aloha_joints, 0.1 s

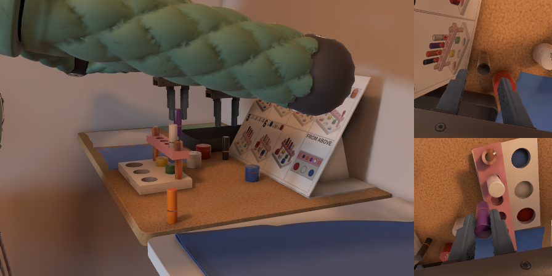R joints 76 10 -82 110 -102 99 7, 570 202 164, 0 0 -100, -100 -2 0, 19. L joints 63 54 -66 105 75 -95 -42, 760 326 111, 0 0 -100, -100 -2 0, 41. Torso joints 682. Base. Camera 203 -849 354, 38 90 -22, 92 -39 0
[1.103, 0.947, -1.155, 1.839, 1.307, -1.662, -0.732, 0.37, 1.322, 0.168, -1.437, 1.918, -1.781, 1.733, 0.124, 0.17, 0.682, 0.000, 0.000, 0.000]

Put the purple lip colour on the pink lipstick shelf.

[1.104, 0.947, -1.155, 1.838, 1.308, -1.662, -0.733, 0.37, 1.353, 0.169, -1.485, 1.959, -1.758, 1.690, 0.179, 0.13, 0.681, 0.000, 0.000, 0.000]
